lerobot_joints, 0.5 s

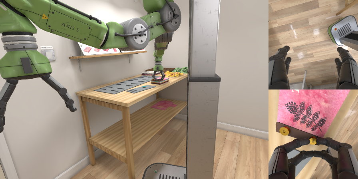R joints 77 -6 69 18 35 -106 137, 182 -605 38, 0 11 -99, -100 1 0, 14, tips 18 -15 131, 18 15 130, -18 5 129, -18 -5 130. L joints 56 -30 88 53 124 142 124, 290 509 194, 0 0 -100, -56 -83 0, 126, tips 18 74 147, 18 -74 147, -18 -74 147, -18 74 147. Torso joints 794. Base. Camera -43 743 324, 32 -91 -25, -95 -31 -7
{"right_j1.pos": 76.9, "right_j2.pos": -5.7, "right_j3.pos": 69.0, "right_j4.pos": 18.0, "right_j5.pos": 35.1, "right_j6.pos": -105.9, "right_j7.pos": 137.3, "right_grip.pos": 11, "right_thumb_x.pos": 18.1, "right_thumb_y.pos": -14.8, "right_thumb_z.pos": 130.6, "right_index_x.pos": 18.4, "right_index_y.pos": 14.7, "right_index_z.pos": 130.3, "right_middle_x.pos": -18.4, "right_middle_y.pos": 5.3, "right_middle_z.pos": 129.2, "right_ring_x.pos": -18.4, "right_ring_y.pos": -4.8, "right_ring_z.pos": 129.5, "left_j1.pos": 56.2, "left_j2.pos": -30.0, "left_j3.pos": 87.6, "left_j4.pos": 52.5, "left_j5.pos": 124.3, "left_j6.pos": 142.4, "left_j7.pos": 123.7, "left_grip.pos": 100, "left_thumb_x.pos": 18.4, "left_thumb_y.pos": 74.0, "left_thumb_z.pos": 146.6, "left_index_x.pos": 18.4, "left_index_y.pos": -74.1, "left_index_z.pos": 146.5, "left_middle_x.pos": -18.4, "left_middle_y.pos": -74.1, "left_middle_z.pos": 146.5, "left_ring_x.pos": -18.4, "left_ring_y.pos": 74.1, "left_ring_z.pos": 146.5, "t1.pos": 793.6, "forward.pos": 0.0, "left.pos": 0.0, "turn_left.pos": 0.0}

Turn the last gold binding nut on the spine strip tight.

{"right_j1.pos": 77.0, "right_j2.pos": -5.5, "right_j3.pos": 69.6, "right_j4.pos": 16.7, "right_j5.pos": 35.2, "right_j6.pos": -104.8, "right_j7.pos": 144.6, "right_grip.pos": 0, "right_thumb_x.pos": 18.4, "right_thumb_y.pos": 3.8, "right_thumb_z.pos": 117.6, "right_index_x.pos": 19.4, "right_index_y.pos": -13.3, "right_index_z.pos": 110.3, "right_middle_x.pos": -18.4, "right_middle_y.pos": -18.7, "right_middle_z.pos": 109.2, "right_ring_x.pos": -18.4, "right_ring_y.pos": 20.2, "right_ring_z.pos": 108.5, "left_j1.pos": 56.2, "left_j2.pos": -30.0, "left_j3.pos": 87.7, "left_j4.pos": 52.5, "left_j5.pos": 124.3, "left_j6.pos": 142.5, "left_j7.pos": 123.7, "left_grip.pos": 100, "left_thumb_x.pos": 18.4, "left_thumb_y.pos": 74.0, "left_thumb_z.pos": 146.6, "left_index_x.pos": 18.4, "left_index_y.pos": -74.1, "left_index_z.pos": 146.5, "left_middle_x.pos": -18.4, "left_middle_y.pos": -74.1, "left_middle_z.pos": 146.5, "left_ring_x.pos": -18.4, "left_ring_y.pos": 74.1, "left_ring_z.pos": 146.5, "t1.pos": 793.6, "forward.pos": -0.1, "left.pos": -0.1, "turn_left.pos": 0.0}
